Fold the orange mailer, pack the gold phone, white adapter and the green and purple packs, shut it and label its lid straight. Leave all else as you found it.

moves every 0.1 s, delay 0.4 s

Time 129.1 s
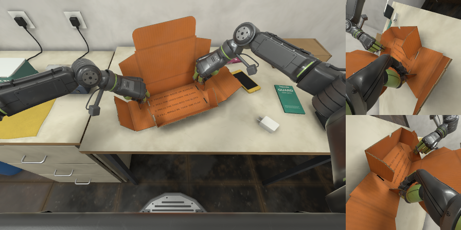C554 R530609372493594534406505465000t515541623i524552624m506555624r490540563l479539557e595562305 L467615350501592538400501500000t513461624i522450624m506448624r490457556l478458551e386562287 E500555

hold
Rm498487493r500501497l500501498
hold
hold
R501499500r499501499l500501498
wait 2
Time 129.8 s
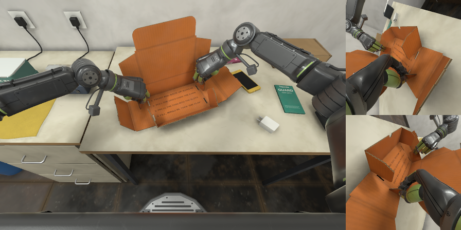C554 R530609372493594534406505465000t515541623i523552624m506555625r490540558l479540553e595562305 L467615350501592538400501500000t513461624i522450624m506448624r490457556l478458551e386562287 E500555

R501499498500501500500r500502499 L499501499
R502500496500502501500 L499500499
R503502492500504501500 Lt512466482m499516490
R503503488500506501500
R502503486500506501500e514500491
R502503486500506502500e514498491
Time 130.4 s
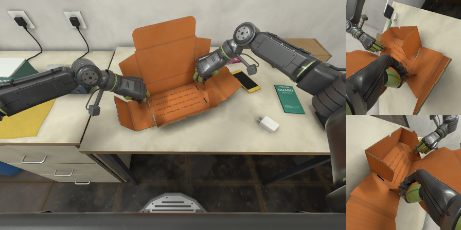C554 R530609372493594534406505466000t514541623i523552624m506555625r490542556l478541551e596562304 L467615350501592538400501500000t513461624i522450624m506447624r490457556l478458551e386562287 E500555

R502503486499507502500e514501489 L499501500m499517489
R502504485499507502500e513503489
R501503486500507502500i498490496m499486493l500501500
R500502485500507501500
R500502484500507500500
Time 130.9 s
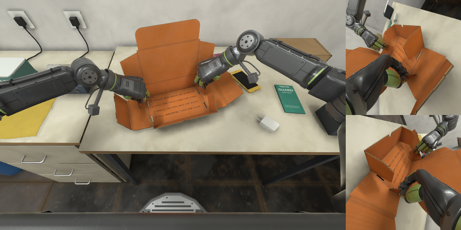C554 R531611367494594534404503474000t514541623i523552624m506555625r490543556l478541551e602562300 L467615350501592538400501501000t513461624i522450623m505447624r490457556l478458551e386562287 E500555

R499501484500507500500
R499501484500507500500
R499500485499507500500
R498500485499506499500 Li497516491
R497501486500506499500
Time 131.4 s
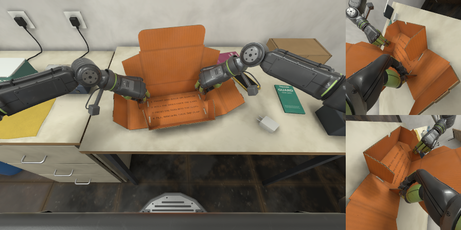C554 R531612359495594534401500487000t514541623i523552625m505554625r490543556l478542551e609562294 L467615350501592538400501501000t513461624i522451623m507447624r490457556l478458551e386562287 E500555

R498503490 L501499499500498500500
R500505495 L503499498500497500500
R501506498 L504499498500497500500
R501505498 L505499499500496500500
L506499499500496500500
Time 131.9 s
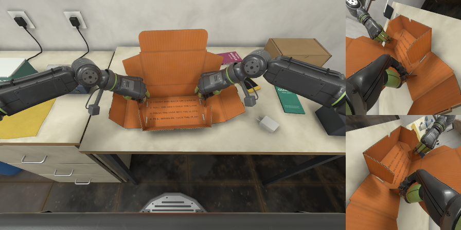C554 R530612352499594534400500498000t514541623i523552625m505554625r490543556l478542551e613561291 L467615350501593538400501501000t513461624i522451623m507446624r490457556l478458551e386562287 E500555

L506499499500496500500
R501505498499500500500 L506499499499496500500
L506499499499496500500
L504501499e502497503
L502502499
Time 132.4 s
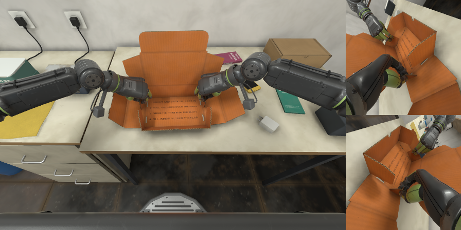C554 R530612351499594535400500500000t514541623i523552625m505554625r490543556l478542551e613561291 L469615350499592538400501495000t513461624i521451623m507447624r490457556l478458551e387562288 E500555

L500503499
L500504499
hold
hold
hold
